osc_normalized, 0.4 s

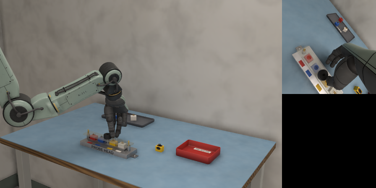R 393 -361 59, -28 -1 -96, 96 1 -28, 36, tips 7 35 145, 31 90 150, 8 90 150, -14 49 80. Camera -850 -827 592, 93 26 -27, 27 -96 0

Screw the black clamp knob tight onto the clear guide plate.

[0.126, 0.154, 0.003, 0.008, -0.025, 0.024, 0.04, 0.045, -0.050, 0.008, 0.000, 0.000, 0.000, 0.000, 0.000, 0.000, 0.000, 0.000, 0.000]
